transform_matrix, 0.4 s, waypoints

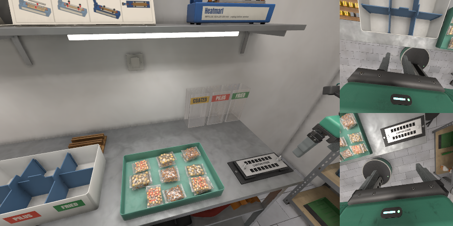R 336 -471 1129, 15 0 -99, 0 -100 1, 110. L 328 469 1126, 15 0 -99, 2 -100 0, 36. Base. Head -9 34. Camera 137 -14 1439, 82 -12 -56, -15 -99 0
right matrix: 0.989 0.004 0.149 0.336 0.005 -1.000 -0.005 -0.471 0.149 0.006 -0.989 1.129; gripper: 0.110
left matrix: 0.989 0.017 0.147 0.328 0.017 -1.000 0.000 0.469 0.147 0.002 -0.989 1.126; gripper: 0.036
base: 0.000 0.000 0.000
head: -0.151 0.601

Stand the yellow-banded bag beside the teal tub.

right matrix: 0.989 0.005 0.147 0.338 0.006 -1.000 -0.005 -0.472 0.147 0.006 -0.989 1.128
left matrix: 0.989 0.018 0.146 0.329 0.018 -1.000 0.000 0.468 0.146 0.003 -0.989 1.127
base: 0.013 -0.087 0.178
